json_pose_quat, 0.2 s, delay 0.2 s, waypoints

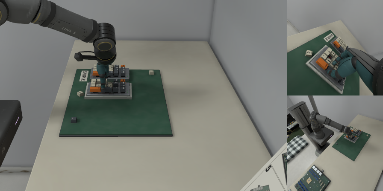R 453 181 51, 1 -7 -100, 2 100 -7, 12, tips 13 21 104, 13 55 105, 5 36 62. Base. Camera 520 -911 607, 5 87 -48, 100 -4 3
{"arm": {"position": [0.453, 0.181, 0.051], "rotation": [0.003, 0.009, 0.999, -0.037], "gripper": 0.012, "thumb": [0.013, 0.021, 0.104], "index": [0.013, 0.055, 0.105], "middle": [0.005, 0.036, 0.062]}, "base": [0.000, 0.000, 0.000]}

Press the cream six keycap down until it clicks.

{"arm": {"position": [0.448, 0.178, 0.060], "rotation": [0.001, -0.020, 1.000, -0.019], "gripper": 0.013, "thumb": [0.013, 0.021, 0.105], "index": [0.013, 0.059, 0.106], "middle": [0.006, 0.036, 0.062]}, "base": [0.000, -0.001, 0.000]}
